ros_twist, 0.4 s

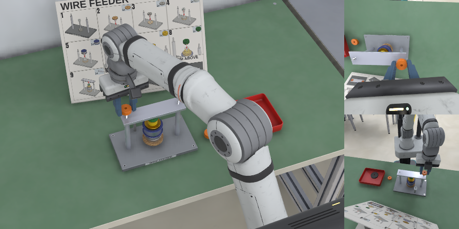R 618 39 1028, 0 0 -100, 15 99 0, 29. Camera -191 506 2099, 52 -39 -76, -59 -81 2

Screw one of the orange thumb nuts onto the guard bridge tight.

twist: {linear: {x: 0.000, y: 0.000, z: -0.023}, angular: {x: 0.00, y: 0.00, z: 0.00}}
gripper: {position: 0.000}
